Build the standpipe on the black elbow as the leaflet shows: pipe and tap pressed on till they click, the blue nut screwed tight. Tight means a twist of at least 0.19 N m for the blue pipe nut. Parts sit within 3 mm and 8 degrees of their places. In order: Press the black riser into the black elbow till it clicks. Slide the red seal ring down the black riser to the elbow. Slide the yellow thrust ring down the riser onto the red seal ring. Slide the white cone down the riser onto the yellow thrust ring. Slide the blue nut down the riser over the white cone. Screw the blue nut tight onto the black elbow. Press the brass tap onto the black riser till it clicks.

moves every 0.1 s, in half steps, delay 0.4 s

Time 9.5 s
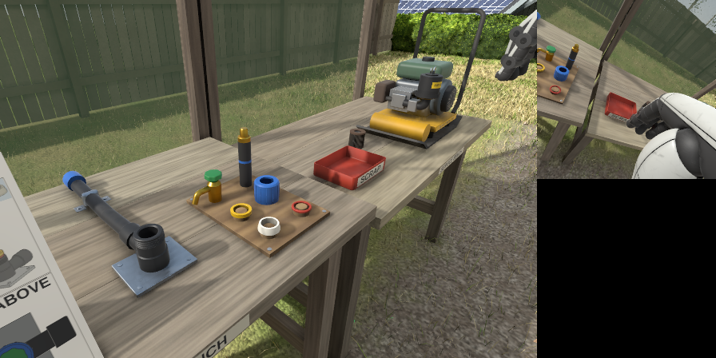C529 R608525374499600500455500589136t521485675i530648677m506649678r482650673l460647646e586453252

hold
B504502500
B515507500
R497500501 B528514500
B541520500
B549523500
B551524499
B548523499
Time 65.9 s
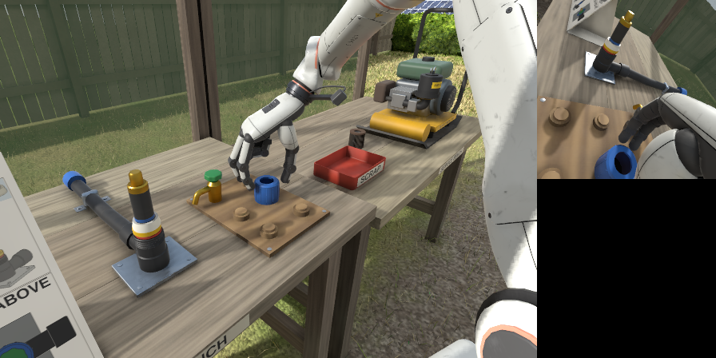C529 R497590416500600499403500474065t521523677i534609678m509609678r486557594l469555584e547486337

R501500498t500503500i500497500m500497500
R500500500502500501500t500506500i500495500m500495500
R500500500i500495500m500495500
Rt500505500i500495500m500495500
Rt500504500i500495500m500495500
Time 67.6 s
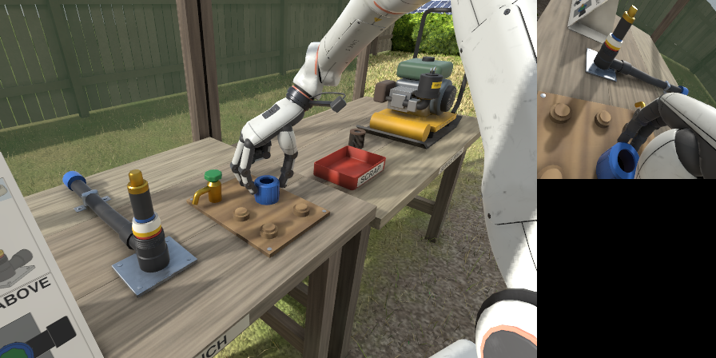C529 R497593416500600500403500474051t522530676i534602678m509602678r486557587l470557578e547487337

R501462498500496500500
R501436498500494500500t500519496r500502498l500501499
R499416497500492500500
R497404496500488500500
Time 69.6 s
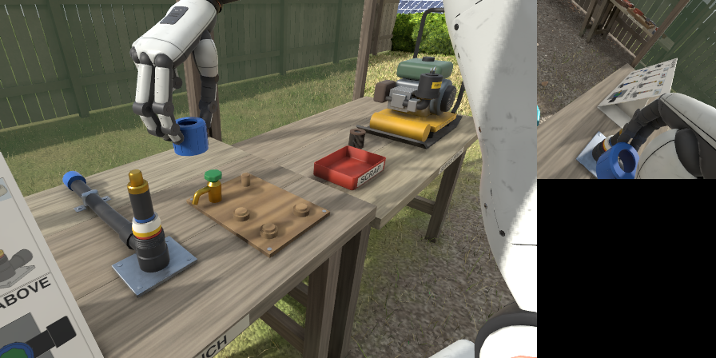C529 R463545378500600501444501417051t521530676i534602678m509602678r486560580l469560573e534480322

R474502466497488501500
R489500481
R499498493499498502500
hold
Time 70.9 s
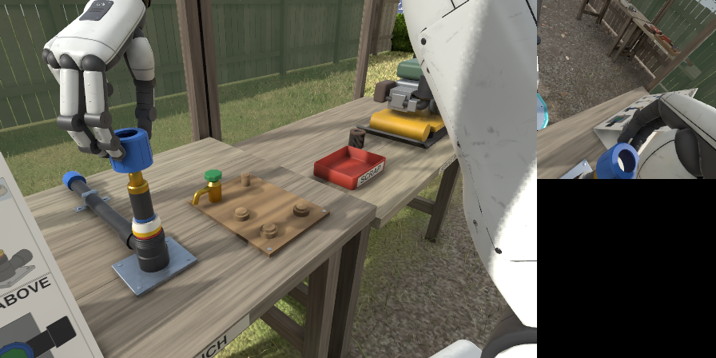C529 R447543361500600500467500406051t521530676i534602678m509602678r486560580l469560573e524482319

R503530499
R501546498
R503552499500500500500
R503554499
R503552499
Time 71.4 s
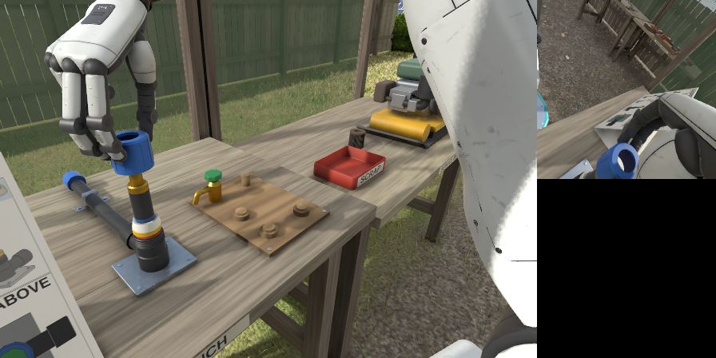C529 R447544361500600500466500406051t521530676i534602678m509602678r486560580l469560573e524482319

R503542499
R503532499
R503528499
R504532500
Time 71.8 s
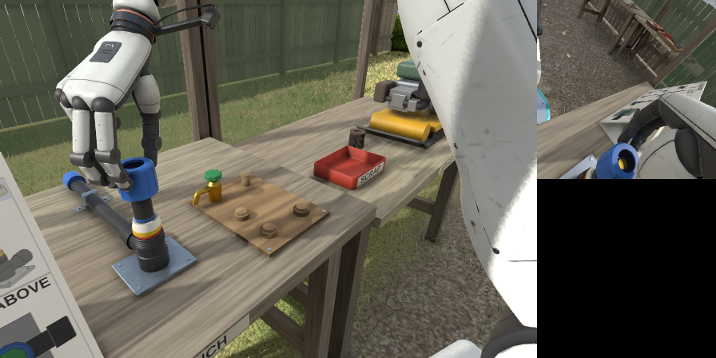C529 R447556361500600500466500406051t521530676i534602678m509602678r486560580l469560573e524483319

R503538499
R503542499t502518497m499490497r499501499
R503540499
R503532499
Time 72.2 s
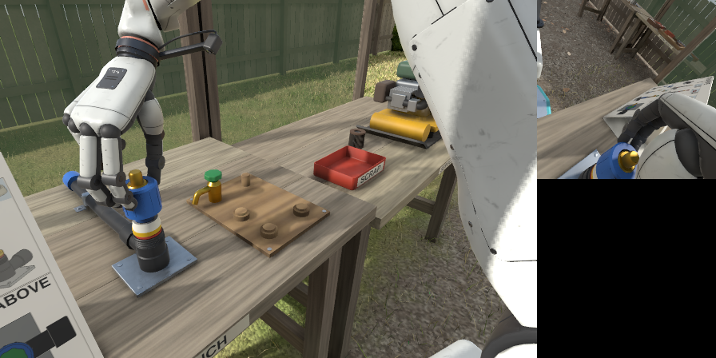C529 R447566361500600500466500406051t521530676i534602678m509602678r486560580l469560573e523483320

R504524497
R503518499
hold
hold
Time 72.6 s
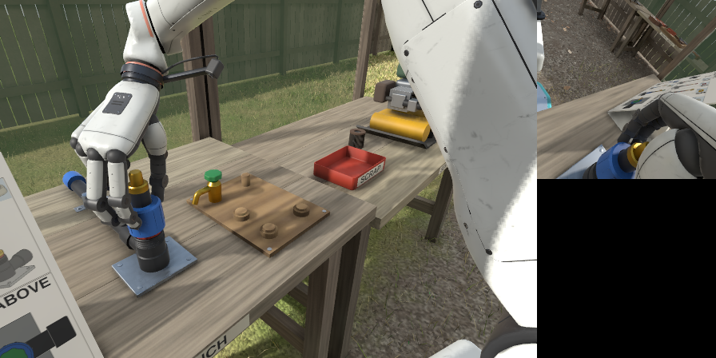C529 R447574361500600500466500406051t522530677i533602678m508602678r485561579l469560572e522485321

R505500498500522500500t501522495i499491498m501490496
R505500498500548500500t501525494i499489498m501489496
R505498498502574501500
R504498497502596501500m500488497
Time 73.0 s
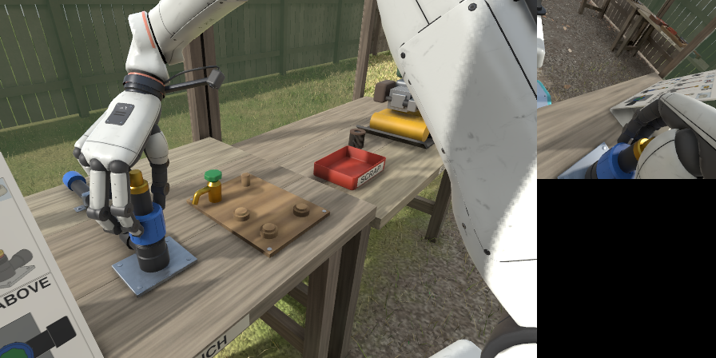C529 R447578361500600500466500406050t521530677i534601678m508601678r485561579l469560572e521485322

R505498498502604501500t503525495
R505498498503600504500
R505498498503586504500
R505498498504572502500
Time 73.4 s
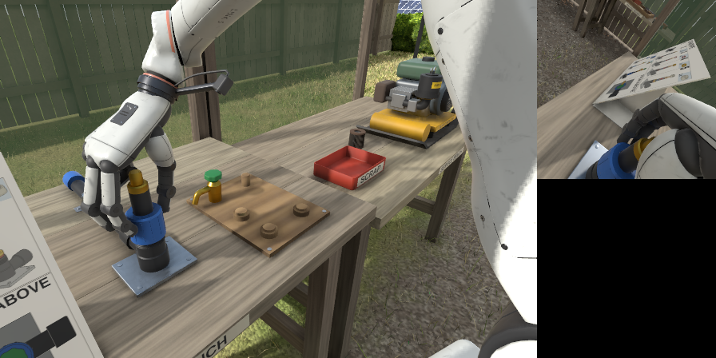C529 R447578361501600500431501427050t520530676i534601678m509602677r485561579l469560572e528480318

R505498498504568500500
R505498498504558500500
R505498498504546502500
R504498497502536501500
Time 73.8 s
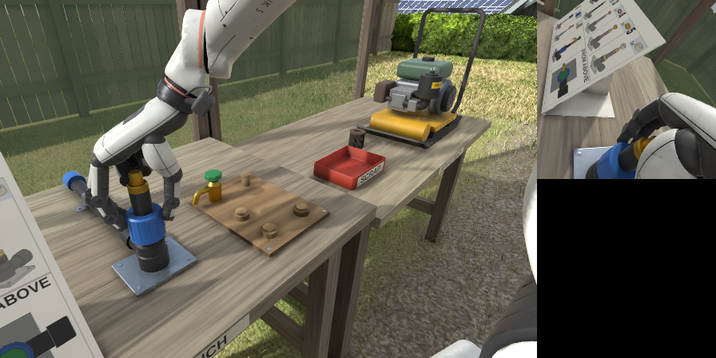C529 R447578361500600498401500488050t520531676i534602678m508603678r485561579l469560572e541472303

R504498497503534499500
R504498497503534499500
R505498498501534498500
R504498497501534498500t503523495i498487498m500486496
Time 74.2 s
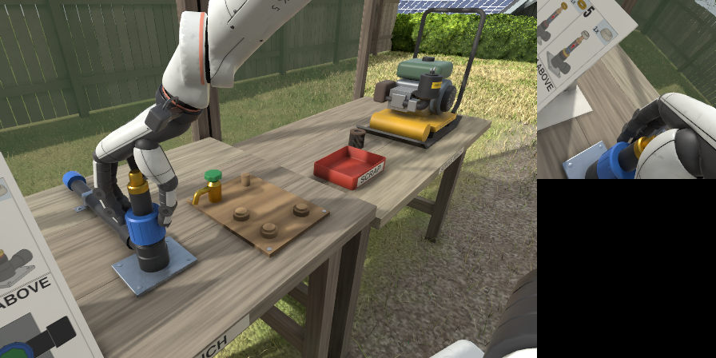C529 R447578361499600499404500528050t521532676i534602678m508603678r485561579l469560572e547469294

R504498497501532498500
R504496497500532500500
R504498497500532500500
R504498497501532498500
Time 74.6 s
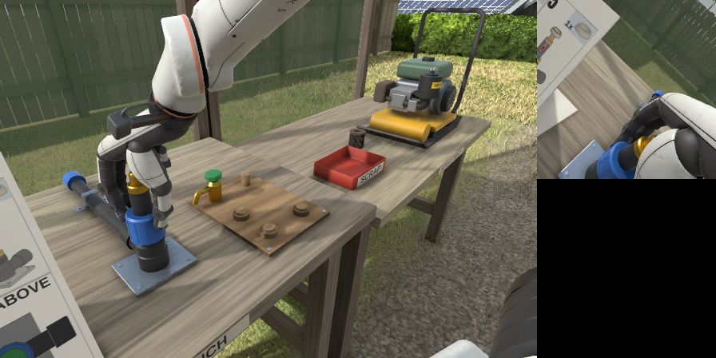C529 R447578361500600500412500548050t521532677i534603678m508603678r485561579l469560572e550468290

R504498497501532498500
R504498497501532498500
R504498497501540498500
R502498496501552498500
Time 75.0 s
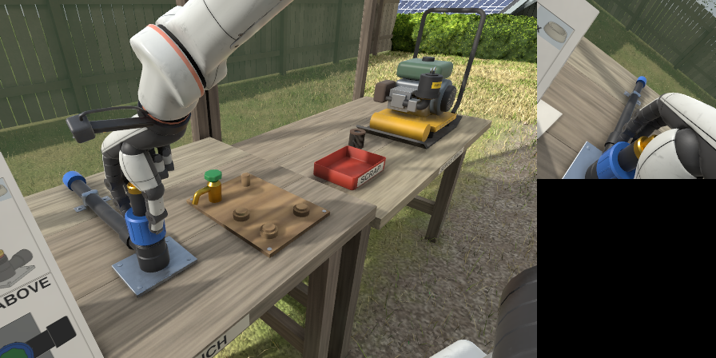C529 R447578361499600500429500570050t521532677i534603678m508603678r485561579l469560572e551468289

R504496497500560500500
R503498499500566500500
R503498499499578497500
R501496498499590497500
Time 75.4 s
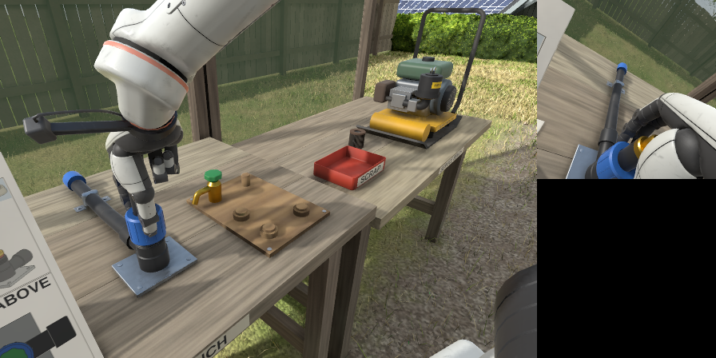C529 R447578361500600500451500587050t522532677i534603678m508603678r485561579l469560572e549468288

R501496498501598498500
R503496499501602498500t500523495i498486497
R503498499499606497500
R504498500498606499500
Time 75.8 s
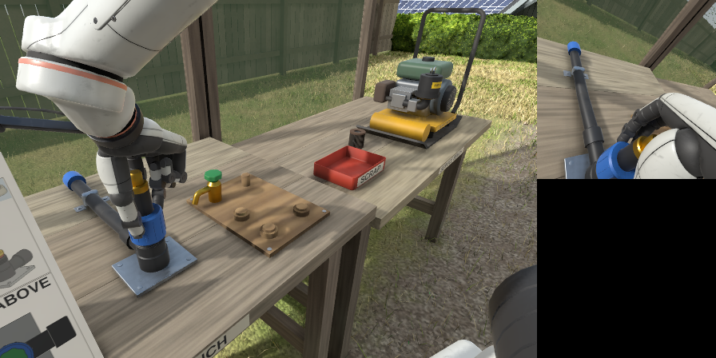C529 R447578361499600500503500600050t523532677i534603678m509603678r485561579l469560572e540470291

R504498500498606499500
R504498500498608499500
R504498500498608499500
R504498500498604499500t499525494i498488497m500488496
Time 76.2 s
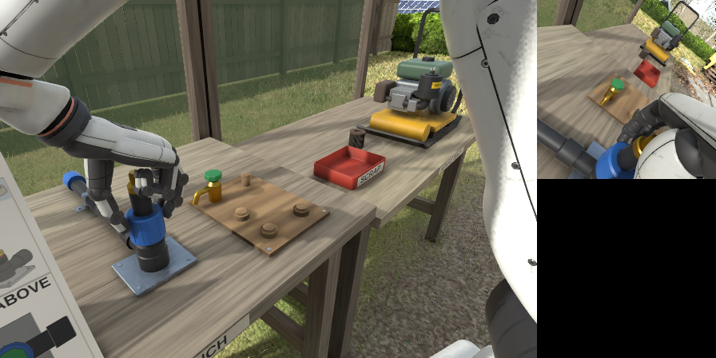C529 R447578361499600501572500570050t523531677i535602678m509602678r485561579l469560572e520477297

R504498500497586501500
R505498498497564501500
R505498498497536501500
hold
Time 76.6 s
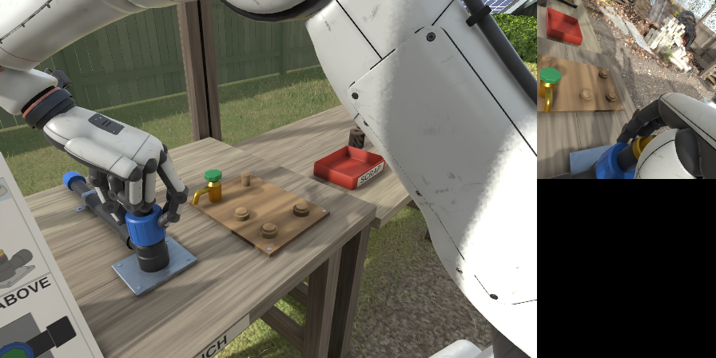C529 R446578361500600501600500496050t523530677i534601678m509601678r485561579l469560572e505490309

R504496497500500500500
hold
R503498499500500500500
hold
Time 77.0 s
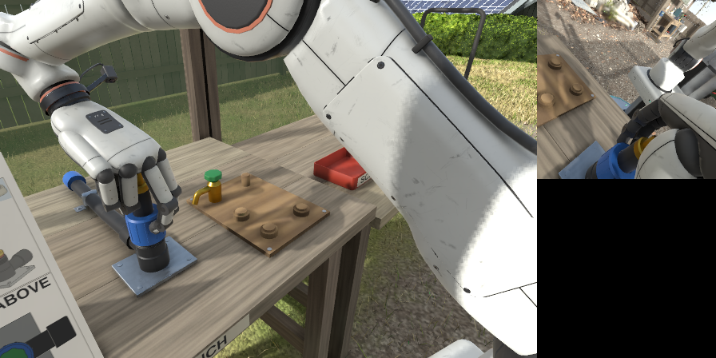C529 R446578361500600500590500457050t521530677i534601678m509601678r485561579l469560572e501497318

hold
hold
Rt502524495i498489498m500489496
R504498497500498500500t501511498i499495499m500494498
